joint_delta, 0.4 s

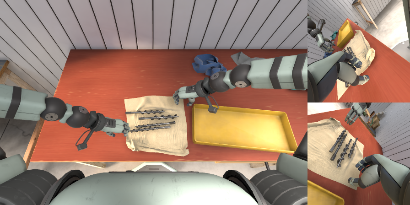R joints 117 41 32 116 10 -8 -96, 424 -130 930, 0 -1 -100, 25 97 -1, 35, tips 13 16 104, 17 63 105, 3 63 105, -11 63 102. L joints 118 50 19 136 7 3 -113, 291 145 902, -3 0 -100, -11 99 0, 35, tips 13 -15 104, 18 -63 105, 4 -63 105, -10 -63 102. Torso joints 801. Base. Head 0 62. Camera 119 0 1515, 47 0 -88, 0 -100 0

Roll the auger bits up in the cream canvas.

R452455520391482465531501t500500500i500500500r500500500 L515520483478499478474501t500501500i500499500m500500500r500500500 B500500500 E501499
